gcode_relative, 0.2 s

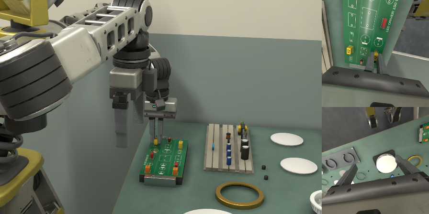R 313 -137 1070, 0 0 -100, 0 100 0, 110. L 263 343 846, 0 0 -100, -100 -8 0, 9. Base. Camera 527 -961 1411, -18 93 -33, 98 20 2

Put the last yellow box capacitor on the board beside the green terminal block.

T2 G91 G1 X0.0 Y-0.1 Z-5.2 A0.0 B0.0 C0.0 S0.0
